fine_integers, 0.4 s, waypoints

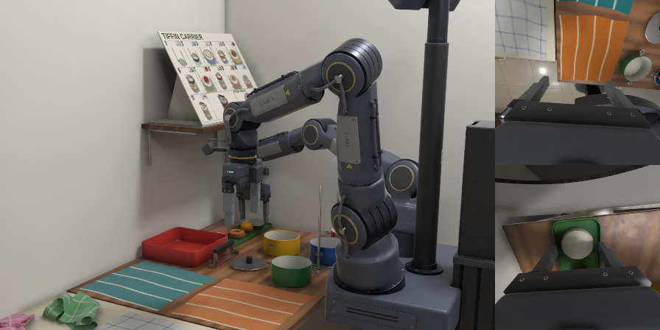R 648 -417 39, 0 -9 -100, -100 1 0, 80. L 339 236 247, 0 0 -100, 0 -100 0, 110. Base. Camera -339 1480 625, 46 -87 -18, -88 -47 1
64795,-41737,3936,21635,-21895,908,7970,33908,23557,24710,31398,1,6,11000,0,0,0

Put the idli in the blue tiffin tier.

64756,-41905,2404,21659,-21927,1036,7670,33911,23562,24709,31397,1,-5,11000,-3,8,0
